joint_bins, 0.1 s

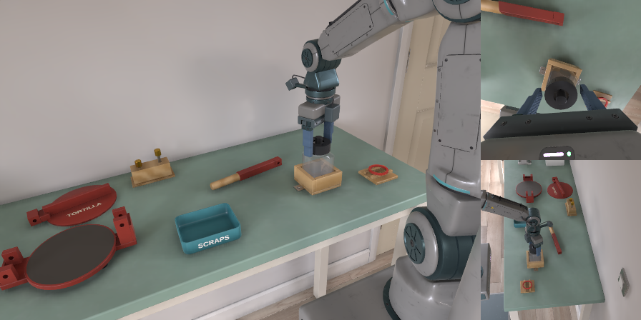R joints 23 1 24 118 -1 60 159, 433 0 114, 1 -1 -100, 38 -92 2, 76. Torso joints 428. Camera -192 439 494, 83 -30 -48, -38 -92 -8

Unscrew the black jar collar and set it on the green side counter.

128 128 128 128 128 128 128 104 128
